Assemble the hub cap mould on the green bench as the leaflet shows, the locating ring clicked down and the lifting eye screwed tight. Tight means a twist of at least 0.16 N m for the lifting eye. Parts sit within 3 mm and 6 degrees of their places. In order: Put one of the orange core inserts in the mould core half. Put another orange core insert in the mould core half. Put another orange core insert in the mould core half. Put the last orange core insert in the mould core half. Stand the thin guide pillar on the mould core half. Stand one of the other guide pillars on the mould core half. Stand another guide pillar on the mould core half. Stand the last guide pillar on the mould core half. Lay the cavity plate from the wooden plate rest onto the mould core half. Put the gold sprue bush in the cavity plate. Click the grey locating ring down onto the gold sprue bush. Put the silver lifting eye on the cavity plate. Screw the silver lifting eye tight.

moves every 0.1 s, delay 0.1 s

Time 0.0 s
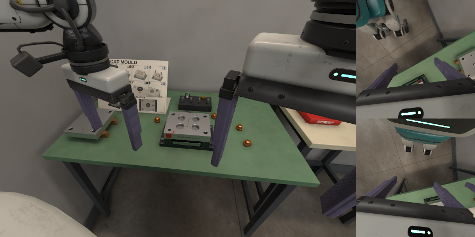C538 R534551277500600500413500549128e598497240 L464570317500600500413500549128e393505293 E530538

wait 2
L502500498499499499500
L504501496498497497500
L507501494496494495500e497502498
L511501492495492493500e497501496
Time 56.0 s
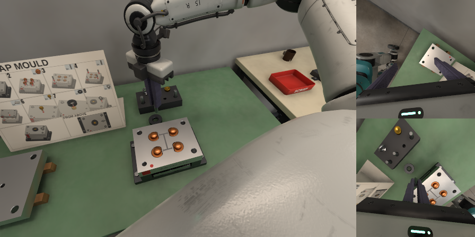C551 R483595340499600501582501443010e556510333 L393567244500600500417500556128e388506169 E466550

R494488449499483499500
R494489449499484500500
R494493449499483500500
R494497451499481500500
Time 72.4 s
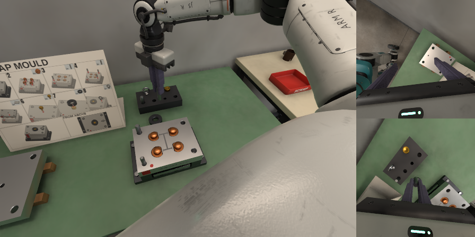C551 R485599362499600501579502438015e552517334 L393567244500600500417500556128e388506169 E466550

R530495460499490499500
R530497460499490499500
R529498462499490499500
R527498465499490499500e530497492
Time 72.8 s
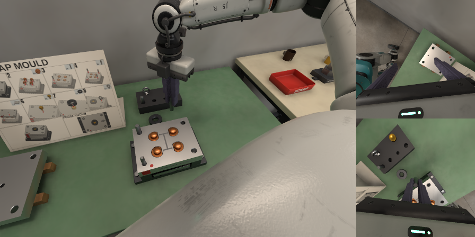C551 R499597344499600501587501451015e570513332 L393567244500600500417500556128e388506169 E466550

R521499473499492499500
R514499481499494500500
R507500490
hold
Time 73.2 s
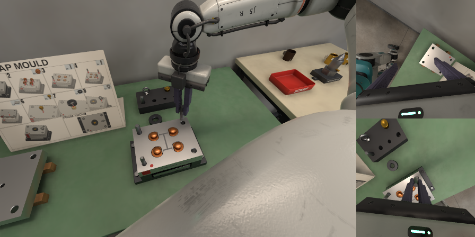C551 R507596334499600501592501461015e580513330 L393567244500600500417500556128e388506169 E466550

R500500500499500499500
hold
hold
hold
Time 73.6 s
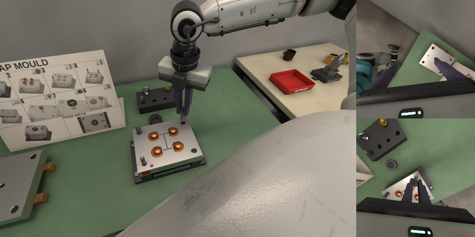C551 R507596334500600500592500462015e580513330 L393567244500600500417500556128e388506169 E466550

R501504500
R502509500
R502510499
R500509500
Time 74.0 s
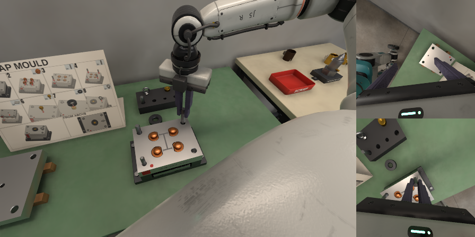C551 R507599333500600500592500462015e581514330 L393567244500600500417500556128e388506169 E466550

R499511500
R500514500
R501514501
R501511500
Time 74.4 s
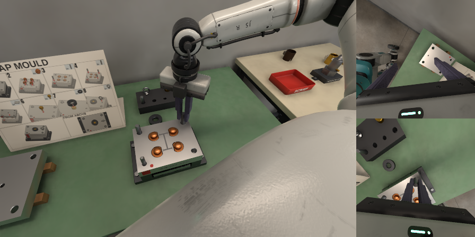C551 R507604333500600500592500462015e580516331 L393567244500600500417500556128e388506169 E466550

R501507500
hold
hold
R500501501500500500521
R500500501
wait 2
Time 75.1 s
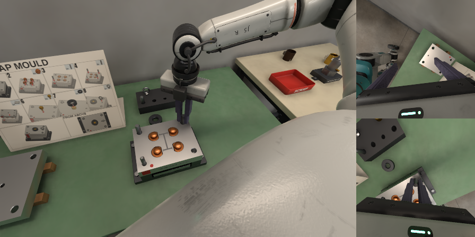C551 R507606333499600500592500462015e580517331 L393567244500600500417500556128e388506169 E466550

hold
hold
hold
hold
R500491500
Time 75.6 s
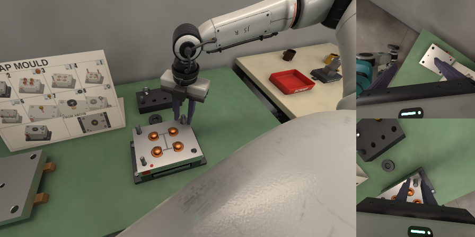C551 R507606334499600500592500462036e580517331 L393567244500600500417500556128e388506169 E466550

R500481500
R499478500499504500500
R494480503497509501500e498491498
R482487514495514502500e488493502
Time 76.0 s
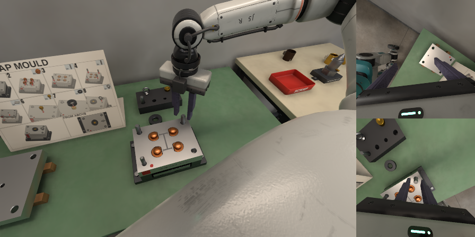C551 R507599334499600499591500458036e581515330 L393567244500600500417500556128e388506169 E466550

R470495525494517503500e477499507
R465503530494517504500e471504509
R463507531495516504500e469505508
R463510531496516504500
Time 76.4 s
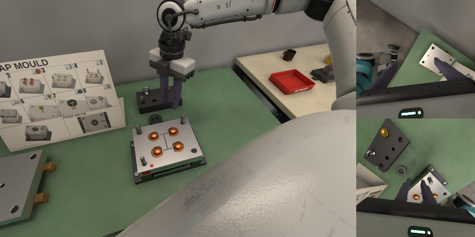C551 R494597345493599491577499437036e572514332 L393567244500600500417500556128e388506169 E466550

R462510532497517505500
R462510532497517506500
R463510533497517506500
R464511532497517506500
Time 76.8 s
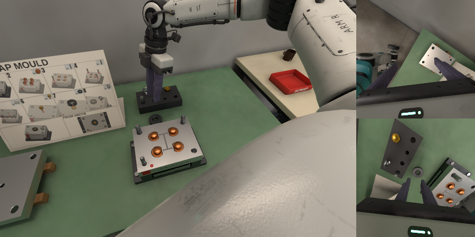C551 R477601359483598487559499419036e557519335 L393567244500600500417500556128e388506169 E466550

R466510530498516506500
R473507523499512505500
R482505516500508503500
R491503508501505502500
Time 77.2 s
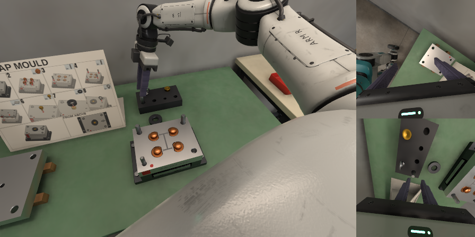C551 R464605370474596488541499409036e543527335 L393567244500600500417500556128e388506169 E466550

hold
R501500501
hold
hold
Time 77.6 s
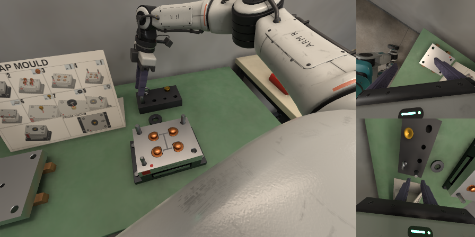C551 R463605371472596489538501407036e541528335 L393567244500600500417500556128e388506169 E466550

hold
R500510500
R499520501
R499524501499500499500
R500523500
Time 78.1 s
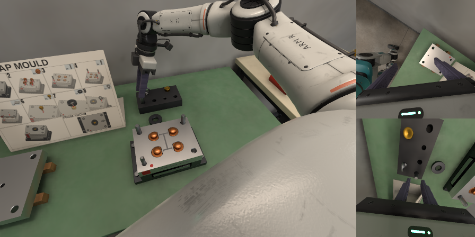C551 R462610371472596489538501408036e540530335 L393567244500600500417500556128e388506169 E466550

R500520500500500500500
R500516500
R500509500
hold
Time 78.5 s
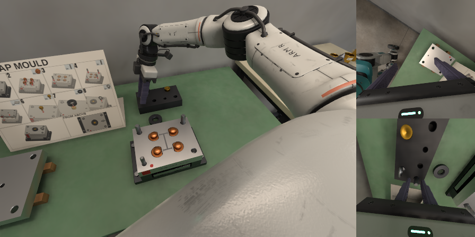C551 R462618371473596488538500408036e538535335 L393567244500600500417500556128e388506169 E466550

R500500500
hold
R500500500500500500464
hold
hold
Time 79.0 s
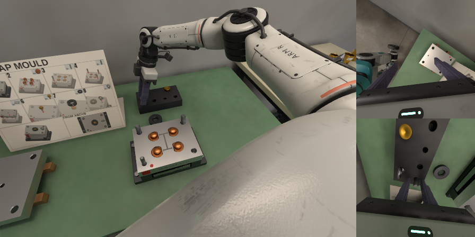C551 R462619371473596489538500408036e538536335 L393567244500600500417500556128e388506169 E466550

R500500500
hold
hold
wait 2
R500489501
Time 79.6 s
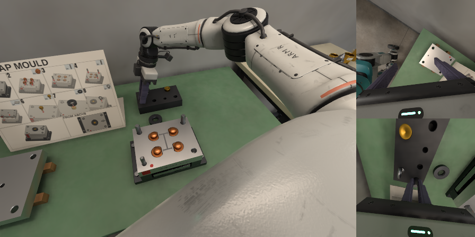C551 R462619371473596488538500408015e538536335 L393567244500600500417500556128e388506169 E466550

R500479500
R501473498500498500500
R504472495500495500500
R514472483500491500500
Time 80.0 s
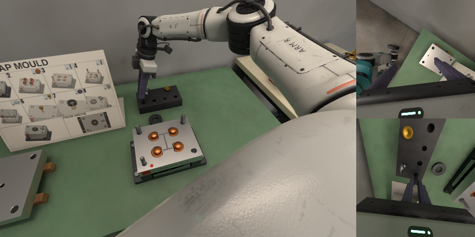C551 R463610371473596488540500408015e540532335 L393567244500600500417500556128e388506169 E466550

R524474470500488500500
R530478461499488500500e543478500
R533483458499489500500e544480497
R534486457499489500500e543486495
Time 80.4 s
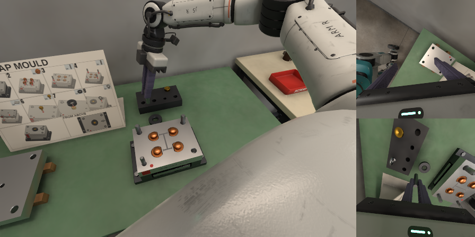C551 R473600357475596485555501416015e554523336 L393567244500600500417500556128e388506169 E466550

R534486456498488499500e538492494
R534486456498488499500
R534486457499488499500
R534487457499488499500
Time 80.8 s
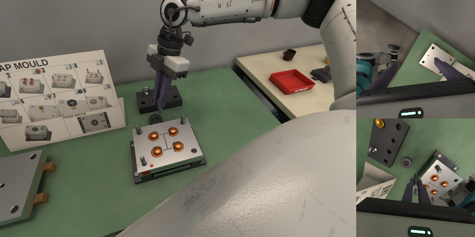C551 R488594338478596481568501427015e573518333 L393567244500600500417500556128e388506169 E466550

R534487456499489499500
R534489456499489499500
R534493456499488500500
R534501458498486500500e526507487
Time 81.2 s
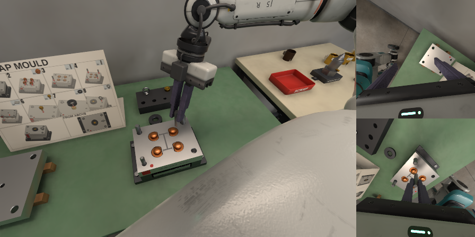C551 R503588319482596478580501440015e588518328 L393567244500600500417500556128e388506169 E466550

R531509461498484499500e522506489
R521516473499485499500
R511519487499488499500
R504512496
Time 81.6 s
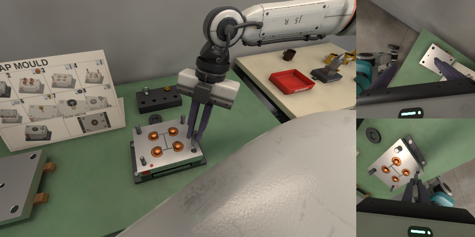C551 R515593306488596473591500459015e598521323 L393567244500600500417500556128e388506169 E466550

R501504499500498500500
hold
hold
hold
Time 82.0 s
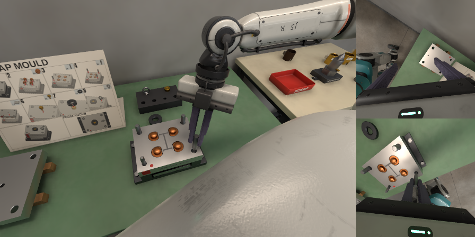C551 R515595305489596473593500462015e597522324 L393567244500600500417500556128e388506169 E466550

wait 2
R499504500500501500500
R499509499
R500511499
R500510500
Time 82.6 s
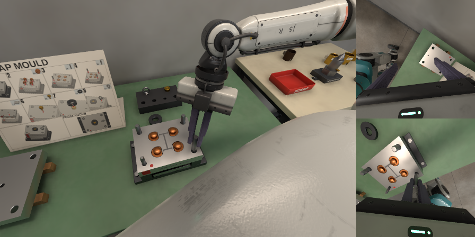C551 R515597305489596473592500461015e597523324 L393567244500600500417500556128e388506169 E466550

R500511500
R500513500
R500514500
R500512500
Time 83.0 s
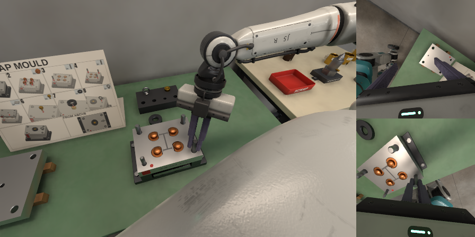C551 R515603305489596473592500461015e596524325 L393567244500600500417500556128e388506169 E466550

R500507500
hold
hold
R500501500500501500521
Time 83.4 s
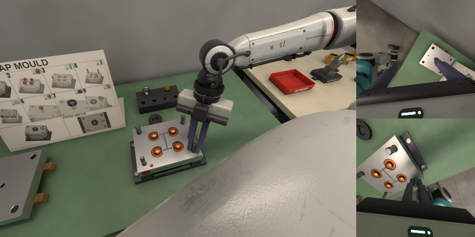C551 R515606305489596473592500461015e596525325 L393567244500600500417500556128e388506169 E466550

R500500500
hold
hold
hold
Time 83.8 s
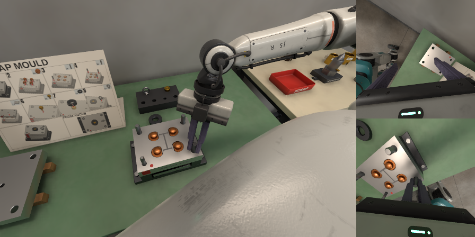C551 R515606305489596473592500461018e596525325 L393567244500600500417500556128e388506169 E466550

hold
hold
hold
R500492500 L508495506
R500483500 L518489512e499493515
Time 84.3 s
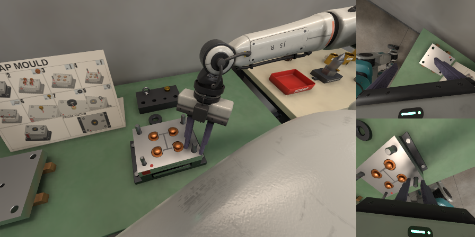C551 R515605305489596473592500461036e596525325 L393567244500600500417500556128e388506169 E466550

R500479500 L527483518e498492523
R500478500 L532480522e502484528
R500474500 L534479523e507477529
R500471500 L533480522e509476527
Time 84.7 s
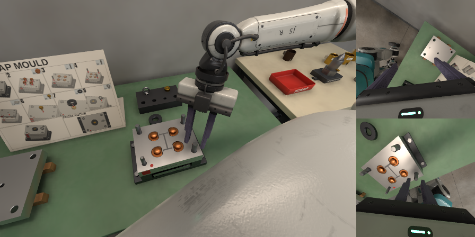C551 R515596305489596473592500461036e597523324 L406559253499600500417500556128e389501178 E466550

R500476500 L525484517e509482521
R499483500 L516489512e507488513
R499491500 L508495506
hold
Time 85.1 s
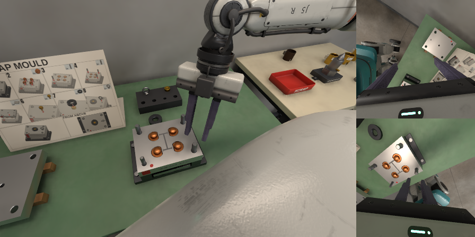C551 R515586305489596473592500460036e598520323 L415553259499600500417500556128e392492188 E466550

hold
hold
L500500500
hold
B498500508
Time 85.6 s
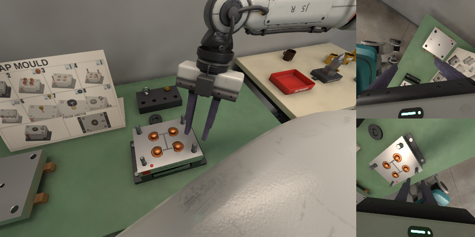C551 R515586305489596473592500461036e598520323 L416553259500600500417500556128e392492188 E466550

B495500521
B492500536
L499500498 B489500549
R499500500500499500500 B487499559
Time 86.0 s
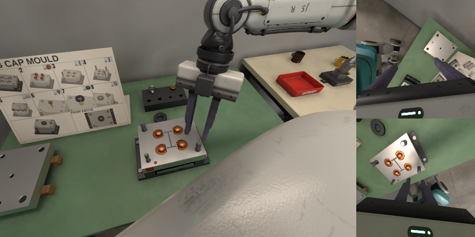C551 R515586305489596473592500461036e597520323 L416553259500600500417500556128e392492188 E466550

B486499566
B485499570
B485499571
B486499568
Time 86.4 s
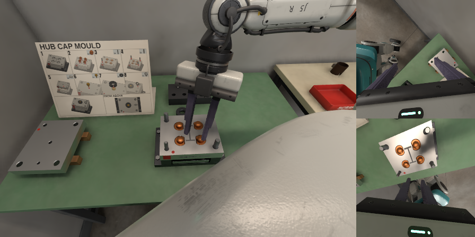C551 R515586305489596473592500462036e597520323 L416553259500600500417500556128e392492188 E466550

B487499561
B489499552
B491500541
B494500527
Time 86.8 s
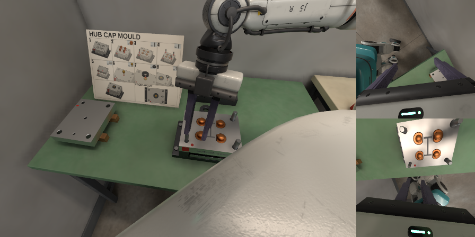C551 R515586305489596473592499462036e597520323 L416553259500600501417500556128e392492188 E466550

R501500500 B498500512
L501500502 B502500496
B507500481
L500500501 B513500467
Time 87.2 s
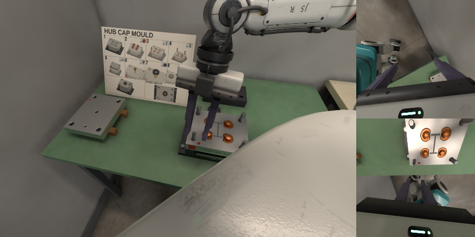C551 R515586305489596473592500461036e598520323 L416553259500600501417500556128e392492189 E466550

R500500501500501500500 L500500501 B519499454
B523499443
R501501501 B526498435
L500500501 B528498431
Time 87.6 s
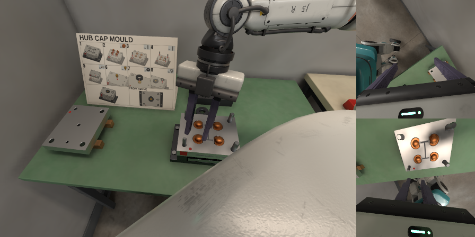C551 R515586305489596473592500461036e598520323 L416553260500600500417500556128e392492188 E466550

R501500500 B528498430
B527498431
B525499436
B522499445
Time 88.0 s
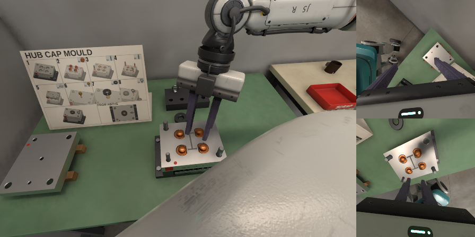C551 R515586305489596473592500461036e598520323 L416553260500600500417500556128e393492188 E466550

B518499456
B512499469
B506500484
R499500499 L500499497
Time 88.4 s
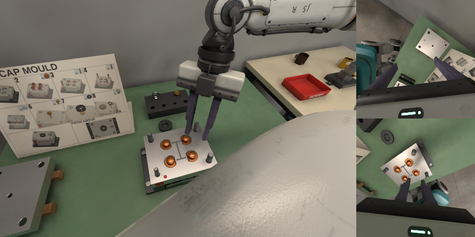C551 R515586305489596473592500461036e598520322 L416553260500600500417500556128e393492188 E466550

hold
hold
hold
hold
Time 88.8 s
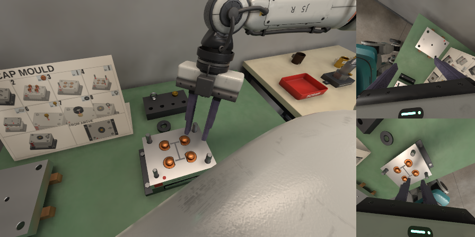C551 R515586305489596473592500461036e598520323 L416553259500600500417500556128e392492188 E466550

hold
E502500
E518500
E547500
E580500
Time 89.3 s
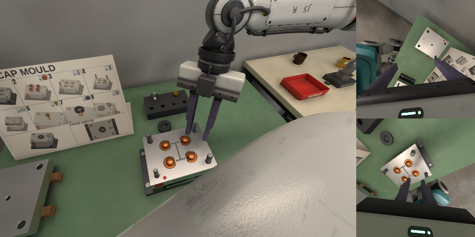C551 R516586304488596473591500459036e599520321 L416553261500600500418500558128e392492190 E467550

E606500
E616500
E609500
E584500
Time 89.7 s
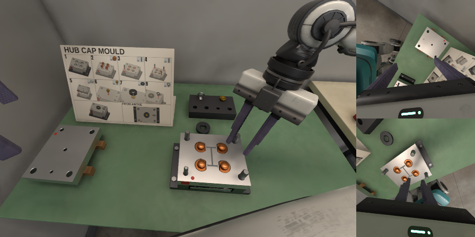C551 R545586293479596480568500426036e628520276 L436553293500600500447500585128e385492237 E490550

hold
hold
hold
hold
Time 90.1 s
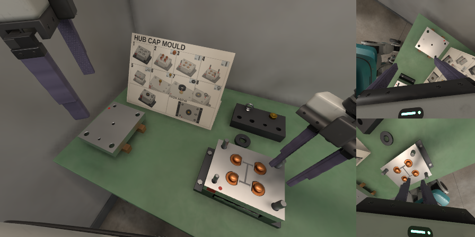C551 R561586279474596487544500410036e636520239 L456553309500600500473500596128e392492270 E506550

hold
hold
hold
R489503504501494498540 L497509509500508500460
R477506508503488495540 L494519520500516499460
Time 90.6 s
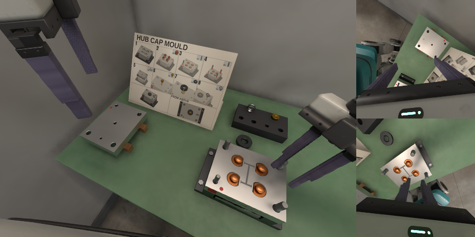C551 R561586279474596487545500410036e636520239 L457553310500600500476500597128e393492271 E507550

R465509513505483493540 L490529530500523499460
R458511514506479492540 L489535535500529499500e499519515
R455511515507477492535 L489537538500531499500e501519516
R453511517508477493500 L489537538501531499460e503520517
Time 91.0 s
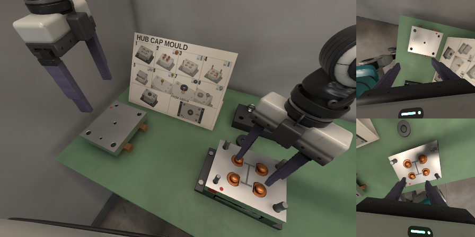C551 R545591284489599489568499427075e624512260 L453566323502600499514501599098e392499277 E507550

R452512518509477494500 L488537538501531498474e505520517
R452511518510477495500 L488537538501531498500
R453511518511477496500 L488537539501532499500
R452511519511477496500e444496523 L489536539500532499500
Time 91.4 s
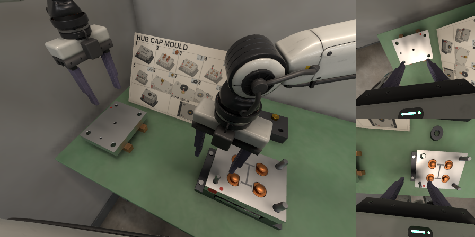C551 R524596292501600501589499455081e598507281 L447583340503600497558501581065e395509285 E507550

R451510519511477497500e445498517 L489536538500531499500
R450510519511477498500e450503513 L488537538501531499500
R450510519512477500500e455505509 L488536538501531499500
R450510520512476501500e458505505 L490534536500529500500
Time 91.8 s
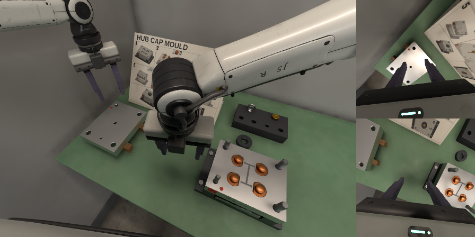C551 R502601299503598517599499489081e573507289 L442599356503600494589500545062e402519295 E507550

R449510520512476502500 L492527528500523500500
R448510519512477502500 L495518519501516500500
R448509518512477503500 L498508510502508500500
R448509518511476504500 L500502504
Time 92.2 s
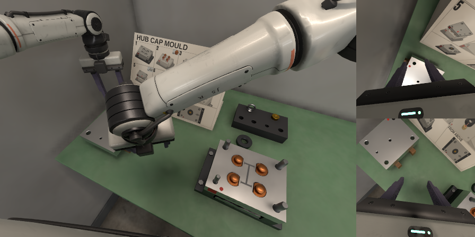C551 R479605307492594533597499525081e555511290 L438610367501600492599500516062e413528302 E507550

R449508519510477506500
R452508518510479506500 L500500500500500500500
R463506513508483505500
R475504509505488504500e497518503
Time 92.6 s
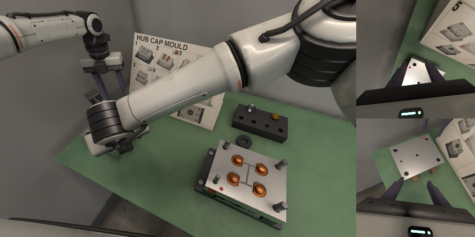C551 R458609313474588540583500555081e544518291 L438610367501600493599500515062e413529302 E507550

R488501506503494503500e503516504
R497500504
hold
hold
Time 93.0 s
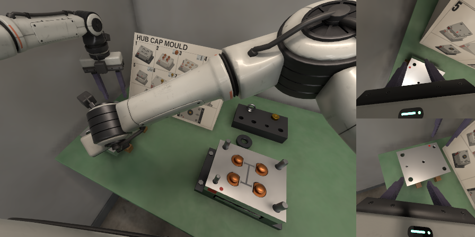C551 R453610315468585541578500562081e543523292 L438610367501600493599500515062e413529302 E507550

hold
hold
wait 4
R499509499 L500509502
R499518498500499500500e498517502 L499519503
